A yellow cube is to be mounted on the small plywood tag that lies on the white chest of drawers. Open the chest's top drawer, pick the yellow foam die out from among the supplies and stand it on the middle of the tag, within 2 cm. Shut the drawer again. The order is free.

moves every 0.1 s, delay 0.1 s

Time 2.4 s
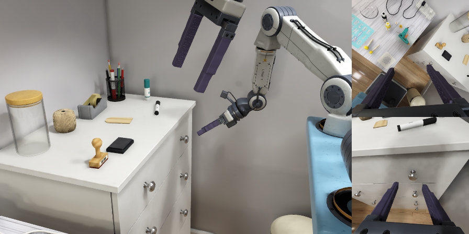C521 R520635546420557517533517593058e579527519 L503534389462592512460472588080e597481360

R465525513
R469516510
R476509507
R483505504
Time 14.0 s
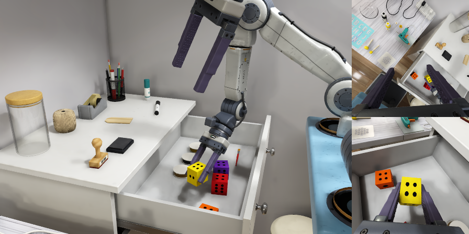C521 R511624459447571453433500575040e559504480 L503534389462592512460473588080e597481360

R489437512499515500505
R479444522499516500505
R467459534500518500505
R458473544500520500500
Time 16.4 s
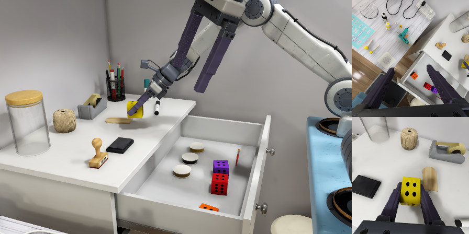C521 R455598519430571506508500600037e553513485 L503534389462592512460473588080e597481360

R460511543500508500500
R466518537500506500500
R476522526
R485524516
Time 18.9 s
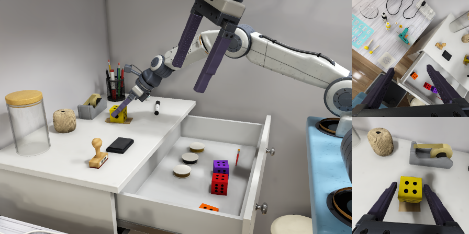C521 R447600535430571512516500599066e547528492 L503534389462592512460473588080e597481360

R553477499500499501500
R561490499500499501500
R565499500500499502500
R566505500500498502500
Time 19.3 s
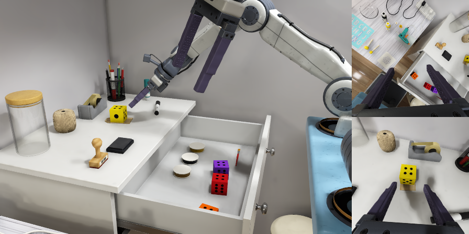C521 R467596534429569511515500599066e559511491 L503534389462592512460473588080e597481360

R566508500500498502500
R565508500
R565508500500499502500
R565507501500499502500
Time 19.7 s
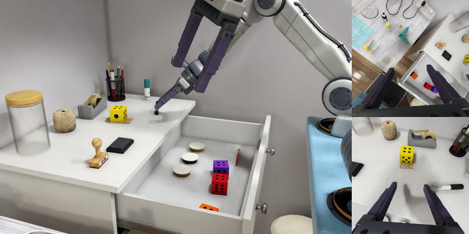C521 R491599535427567510514501599066e571502492 L503534389462592512460473588080e597481360

R565507501500499502500
R565507500500500502500
R565507500500500502500
R565507501500501502500
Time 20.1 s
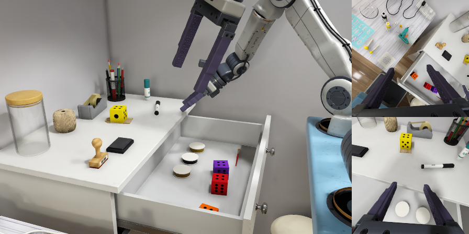C521 R513601535425565510514501599066e582498495 L503534389462592512460473588080e597481360

R565507501500501502500
R565507501500502502500
R565507501500502502500
R565508501501503502500
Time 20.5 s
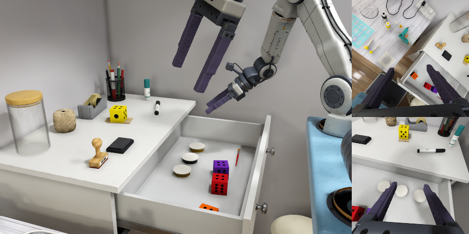C521 R534603535423563512516501599066e594496499 L503534389462592512460473588080e597481360

R565507501501503502500
R565507501501504502500
R565507501500504502500
R565507501500505502500
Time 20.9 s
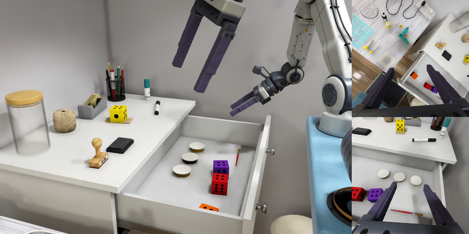C521 R557605536422561516520500598066e608497503 L503534389462592512460473588080e597481360

R565507502500506502500
R565507502501506502500
R565508503501507502500
R564512503501508502500
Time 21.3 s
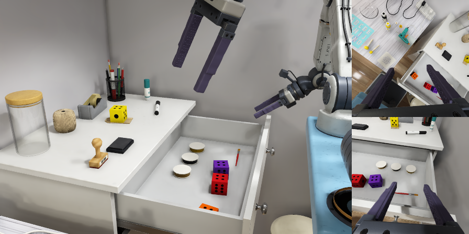C521 R580608536422558522527500596066e625500505 L503534389462592512460473588080e597481360

R561518503501508501500
R548531502500506500500
R531543501
R510547502500500500500
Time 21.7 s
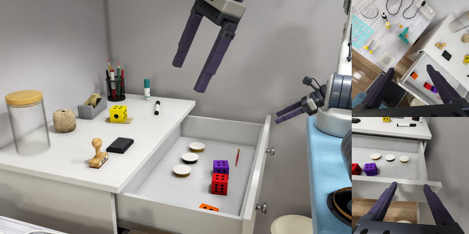C521 R597617537423557528534500594066e641508508 L503534389462592512460473588080e597481360

R495542504500499500500
R486530505
R484517505500499499500
R488507504
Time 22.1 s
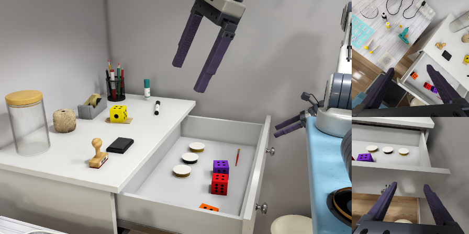C521 R594629539423557527533500594066e641520516 L503534389462592512460473588080e597481360

hold
hold
hold
R497500501
R495500501
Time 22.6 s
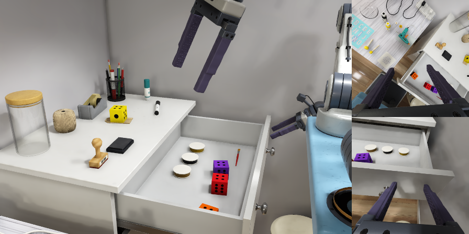C521 R593630539423557527533500594066e640520517 L503534389462592512460473588080e597481360

R493500502
R492500502
R490499503
R485499505
